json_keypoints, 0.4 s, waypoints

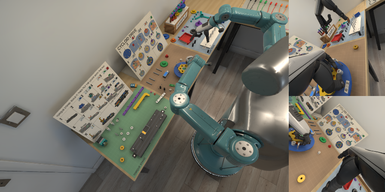R 513 -399 144, 0 0 -100, 95 30 0, 72, tips 15 -12 123, 15 105 124, 6 44 74. L 483 -217 55, -1 -7 -100, -71 71 -4, 10, tips 17 -29 106, 18 -65 107, 6 -43 74. Base. Camera 286 461 916, 36 -33 -87, -82 -55 -13
{"right": {"points": [513.5, -399.3, 263.5, 469.4, -412.9, 143.6, 557.2, -385.6, 143.5], "thumb": [14.8, -12.4, 122.9], "index": [15.3, 105.3, 123.8], "middle": [6.3, 43.7, 74.0]}, "left": {"points": [483.7, -209.1, 174.9, 472.0, -206.3, 54.6, 493.3, -227.6, 55.8], "thumb": [17.3, -28.9, 106.4], "index": [17.5, -64.8, 107.5], "middle": [6.5, -43.4, 74.0]}, "base": [0.0, 0.0, 0.000]}

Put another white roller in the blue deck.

{"right": {"points": [513.6, -399.3, 263.6, 478.8, -410.0, 143.6, 547.9, -388.5, 143.5], "thumb": [14.8, -1.4, 123.9], "index": [15.3, 88.0, 121.5], "middle": [6.3, 43.8, 73.9]}, "left": {"points": [484.2, -205.6, 200.0, 472.6, -202.9, 79.7, 493.7, -224.1, 80.9], "thumb": [17.3, -29.1, 106.7], "index": [17.4, -64.8, 107.4], "middle": [6.4, -43.4, 73.4]}, "base": [0.0, 0.1, 0.000]}
